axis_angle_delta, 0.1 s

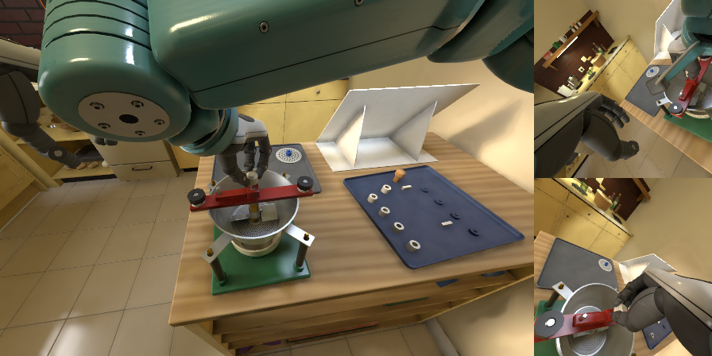R 417 42 1086, 7 -5 -100, 86 -50 9, 8, tips 14 37 123, 23 57 125, 5 63 125. L 383 244 1163, 0 -1 -100, -99 14 0, 36, tips 15 -21 124, 24 -72 125, 7 -72 125. Base. Camera 180 3 1299, 74 2 -67, 3 -100 0

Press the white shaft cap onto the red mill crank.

right position: 0.0 0.1 -0.2; rotation: -0.99 0.16 0.00 2.5; gripper: 0.0; thumb: 0.1 1.6 -0.6; index: -0.1 -0.7 -0.3; middle: 0.0 -1.1 -0.5
left position: 0.0 0.0 0.0; gripper: 3.6; thumb: 0.0 0.0 0.0; index: 0.0 0.0 0.0; middle: -0.1 0.0 0.0
base: 0.0 0.0 0.0
